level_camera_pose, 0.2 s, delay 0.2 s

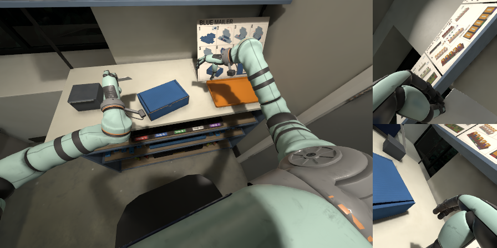R 107 381 511, -22 97 14, -82 -26 52, 70, tips 12 -2 104, 18 81 106, 3 80 105. L -241 321 370, -30 42 86, 14 91 -39, 0, tips 13 -35 103, 18 -43 105, 3 -44 105. Base. Camera 531, 5 86 51, 100 -6 0
R527595378478597514418474552070t500500500i500500500m500500500 L440580342470542586514591461000t500500500i500500500m500500500 B500500500

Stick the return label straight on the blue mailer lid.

R527595378478597514418474552069m499500499 L440580343470542586514591461000t501491497i499508496m500504498
